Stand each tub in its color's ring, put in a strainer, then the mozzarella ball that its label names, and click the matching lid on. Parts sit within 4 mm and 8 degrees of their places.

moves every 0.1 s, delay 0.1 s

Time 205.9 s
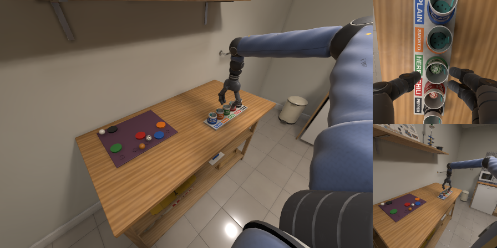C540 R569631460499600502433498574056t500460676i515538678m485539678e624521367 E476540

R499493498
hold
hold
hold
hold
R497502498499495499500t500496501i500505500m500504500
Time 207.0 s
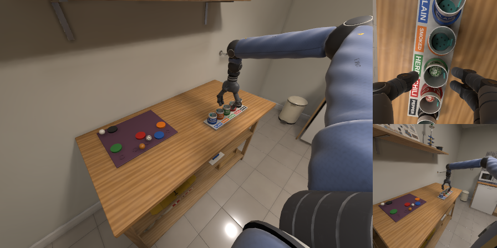C540 R568636461500600500426500567065t500455677i515543678m485543678e621521369 E476540

R500507498
hold
hold
hold
R499498498
Rt500504500i500496500m500496500
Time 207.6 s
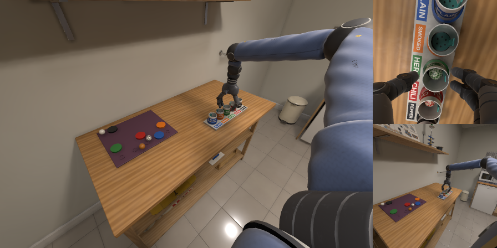C540 R568638460500600500426500567065t500455676i515543678m485543678e621522369 E476540

Rt500512500i500489500m500489500
Rt500505499i500496499m500496499
Rt500502500i500497500m500498500
Rt500501500i500498500m500499500
Rt500510499i500492499m500492499
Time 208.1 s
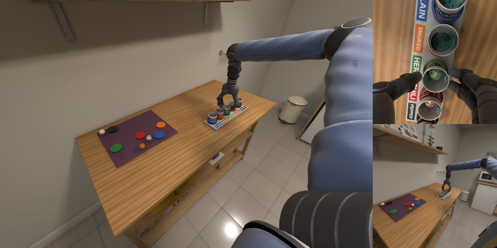C540 R568639460500600500426500567052t500462676i515536678m485537678e621522369 E476540

Rt500502500i500497500m500497500
Rt500503500i500497500m500497500
Rt500507498i500494499m500494499
Rt500510497i500492498m500492498
Ri500493498
Rt500509498i500492498m500492498
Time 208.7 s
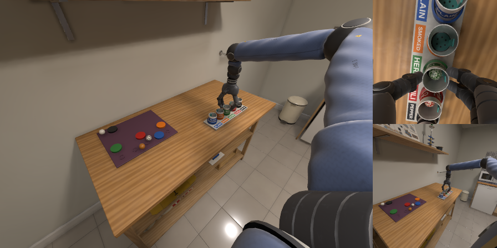C540 R568639460500600500426500567044t500466676i515532678m485534678e621522369 E476540

Ri500493499
Rt500508499m500493499
hold
Ri500494499
R500498499500501500500t500507498m500494499
R499498499500506500500t500506499i500495499m500495499
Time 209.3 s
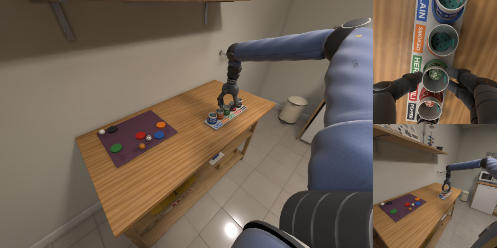C540 R568638460500600500426500567044t500466676i515532678m485534678e621522369 E476540

R499497499500510500500t500505499i500496499
R499497498500512500500m500496499
R500498498500512500500t500505499
R500498498500508500500i500497499
hold
